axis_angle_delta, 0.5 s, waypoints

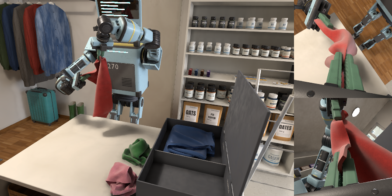R 441 -39 1174, 1 84 55, 78 34 -53, 3. L 469 67 1293, -35 -39 -85, -71 71 -3, 6. Base. Camera 1453 667 1467, -90 -28 -35, -31 95 4

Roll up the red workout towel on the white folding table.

right position: 0.4 -2.0 1.5; rotation: -0.70 -0.69 -0.16 19.5; gripper: 0.0
left position: -0.2 0.5 -1.1; rotation: -0.53 0.25 0.81 18.5; gripper: 0.4
